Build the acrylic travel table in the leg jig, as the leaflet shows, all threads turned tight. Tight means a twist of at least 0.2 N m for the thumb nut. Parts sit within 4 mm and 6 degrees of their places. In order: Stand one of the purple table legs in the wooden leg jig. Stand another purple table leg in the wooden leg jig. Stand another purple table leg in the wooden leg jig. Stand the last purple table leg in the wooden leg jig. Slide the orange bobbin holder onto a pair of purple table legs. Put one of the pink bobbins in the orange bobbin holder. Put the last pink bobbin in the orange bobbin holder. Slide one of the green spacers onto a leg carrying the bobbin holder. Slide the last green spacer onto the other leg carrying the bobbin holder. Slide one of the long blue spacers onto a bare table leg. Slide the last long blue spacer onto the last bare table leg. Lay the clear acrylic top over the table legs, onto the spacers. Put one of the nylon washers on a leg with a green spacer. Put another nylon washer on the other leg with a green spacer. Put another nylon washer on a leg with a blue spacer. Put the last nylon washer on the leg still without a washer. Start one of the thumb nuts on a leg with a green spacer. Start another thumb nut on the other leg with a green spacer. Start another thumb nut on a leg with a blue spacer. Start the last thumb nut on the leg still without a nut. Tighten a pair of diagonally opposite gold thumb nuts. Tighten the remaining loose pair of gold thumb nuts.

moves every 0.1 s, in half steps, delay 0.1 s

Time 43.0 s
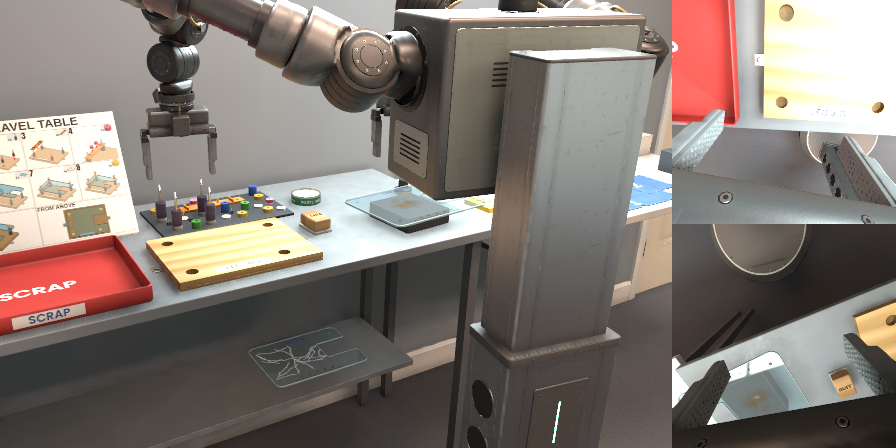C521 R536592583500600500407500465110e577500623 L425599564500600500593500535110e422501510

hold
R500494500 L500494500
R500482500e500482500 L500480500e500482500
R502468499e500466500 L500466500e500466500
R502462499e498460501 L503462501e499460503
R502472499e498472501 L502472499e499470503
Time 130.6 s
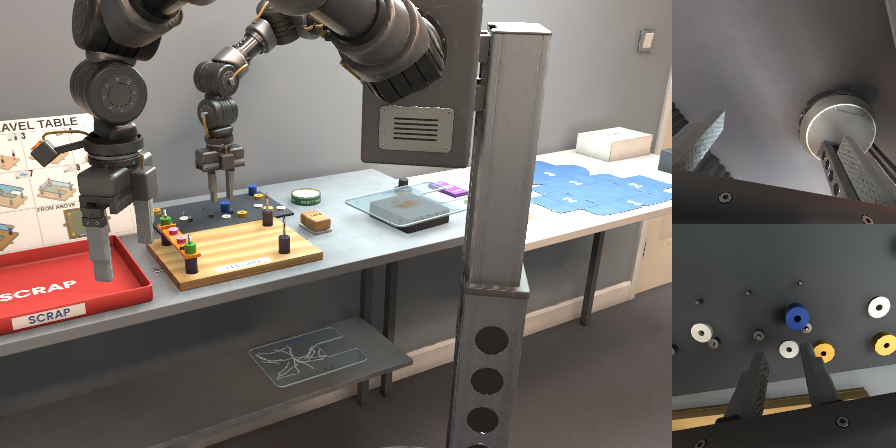C521 R431640646500600500582500557032e466533677 L433592449500600500516500599110e479494419

R500508533
hold
R500500500
hold
hold
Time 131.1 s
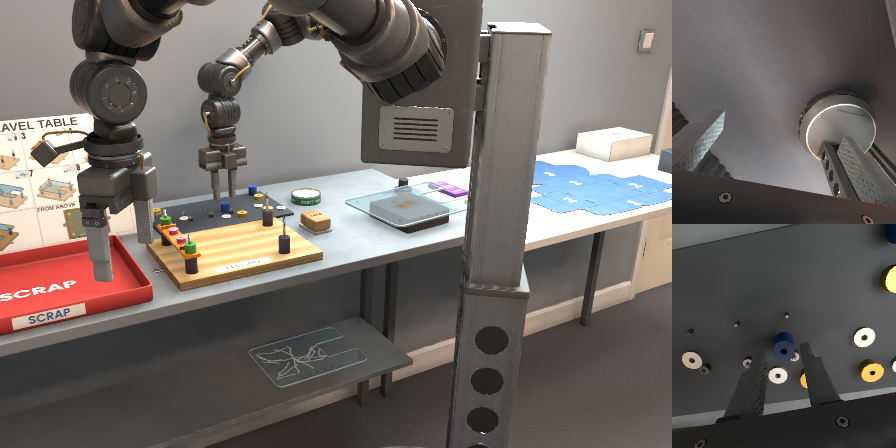C521 R431641652500600500582500557032e469534681 L433592448500600500516500599110e479494419

R500518500
R500534500
R502540499
R500528500
R500516500
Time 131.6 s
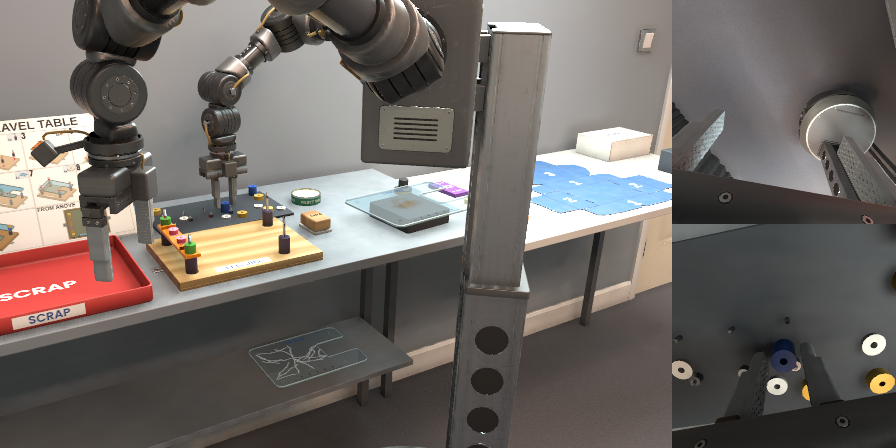C521 R431648652500600500582500557032e469539680 L433592449500600500516500599110e479494419

hold
hold
R502500499500500500485
hold
R500500500
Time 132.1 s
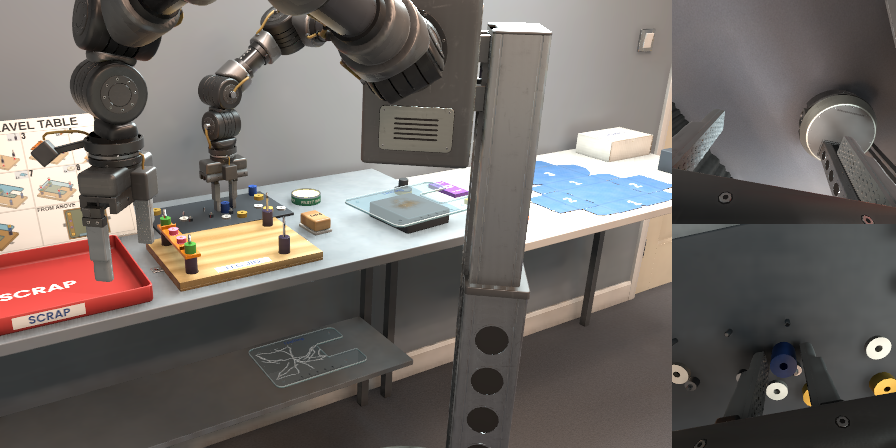C521 R431649652500600500582500557023e469539680 L433592449500600500516500599110e479494419

hold
hold
hold
R502474499500500500495
R506450494
R522438479
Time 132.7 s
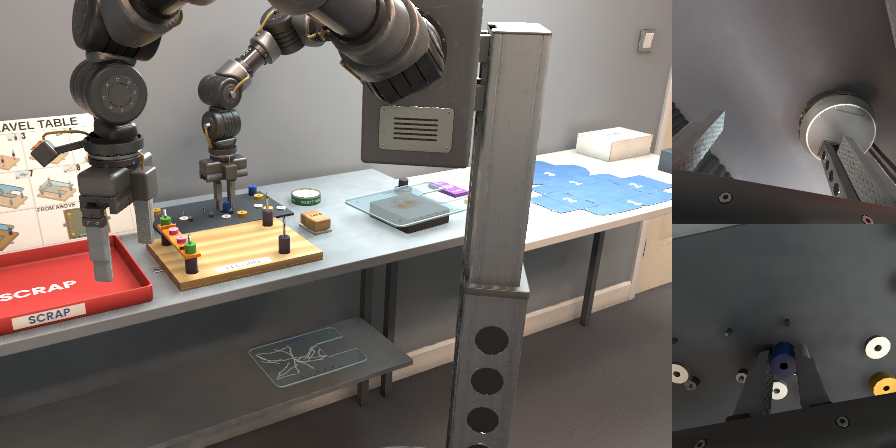C521 R431646651500600500582500557021e469536681 L433592449500600500516500599110e479494419

R542442461
R557444444500502500500
R567442433500504500500
R572440430499504498500
R573442429499504498500
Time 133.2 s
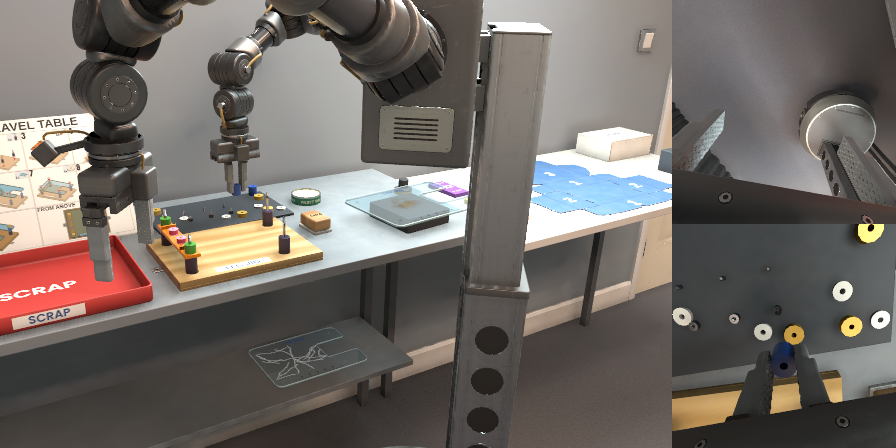C521 R442632641499600500583501556021e471529683 L433592449500600500516500599110e479494419

R572452430501504497500e481468474
R567464433e475474469
R552486448499502498500e477488467
R537504465499502498500e481504474
R520510483
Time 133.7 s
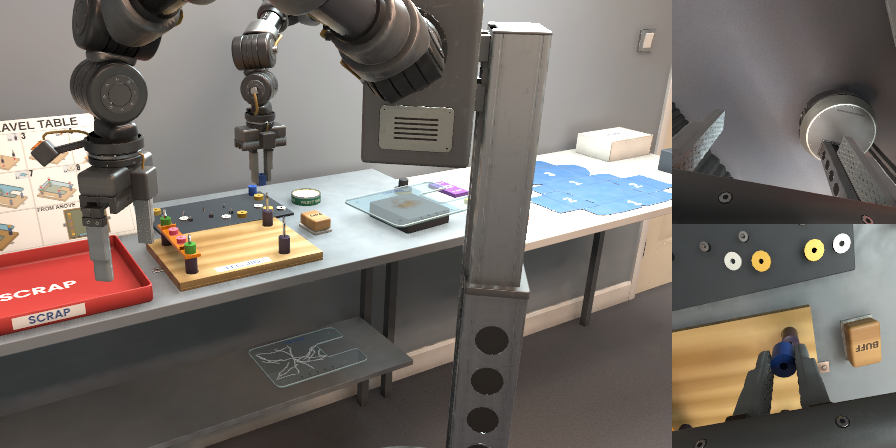C521 R459622624500600500584500554021e466523676 L433592448500600500516500599110e479494419

hold
hold
hold
hold
R502506499
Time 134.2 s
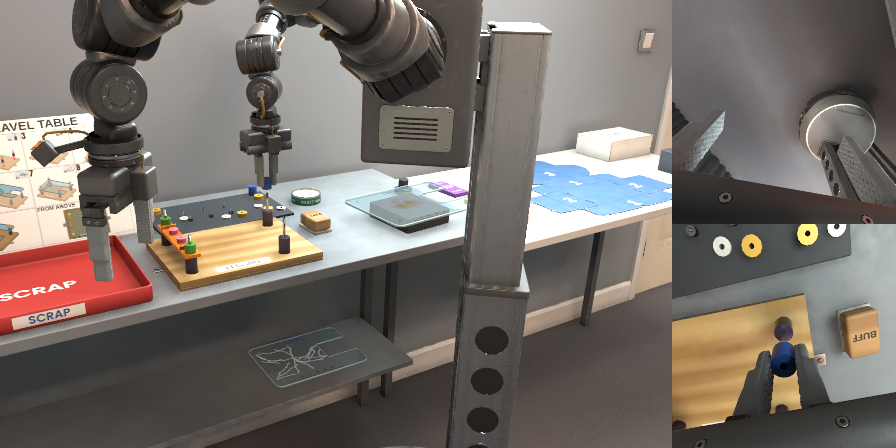C521 R461623623500600500584500554021e466524676 L433592449500600500516500599110e479494419

R501512497
R500516500
R500520500
R500536500
R500550500
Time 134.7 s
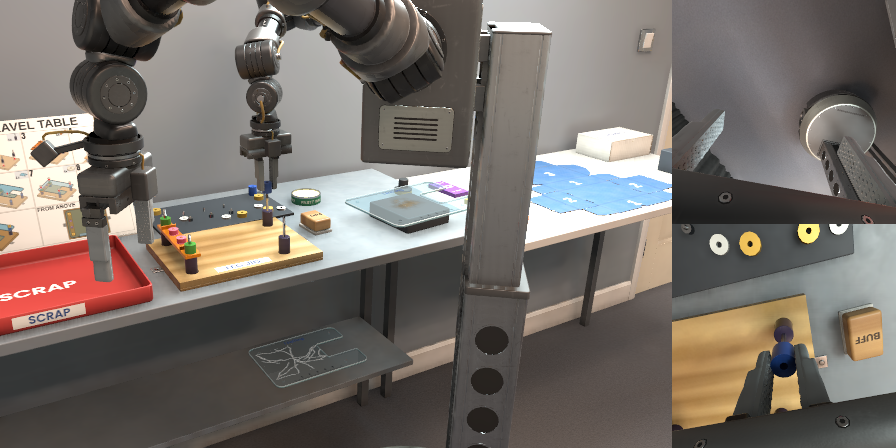C521 R461627623500600500584500554021e465528675 L433592449500600500516500599110e479494419

R500552500
R500544500
R500528500
hold
hold
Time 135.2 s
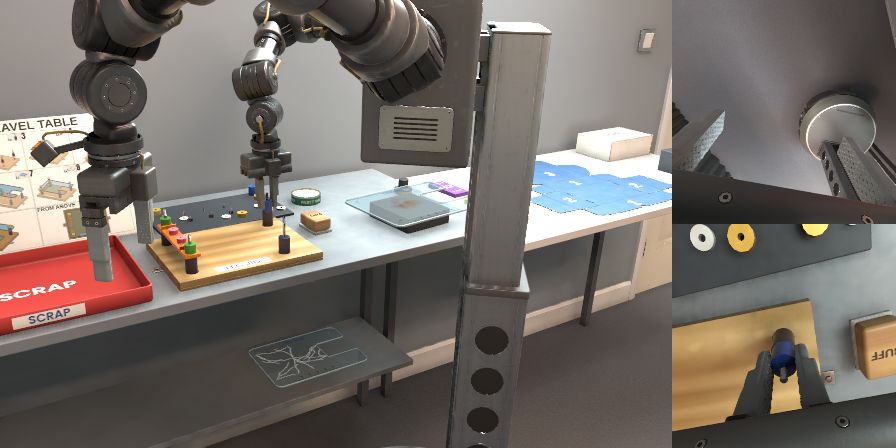C521 R461637623500600500584500554021e465536675 L433592449500600500516500599110e479494419

hold
hold
R500502500500500500510
hold
hold
hold
